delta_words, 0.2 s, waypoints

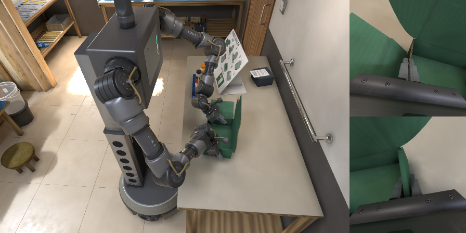R 200 1022 651, 48 87 -7, -17 1 -99, 16. L 249 1000 866, 73 68 -12, -15 0 -99, 3. Base. Camera 1821, -3 74 68, 100 5 0

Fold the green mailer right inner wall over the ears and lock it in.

R right 16 up 1 near 5 tipnear 1 tipright 2 close 3 L right 5 down 2 away 1 tipaway 0 close 2 B500500500
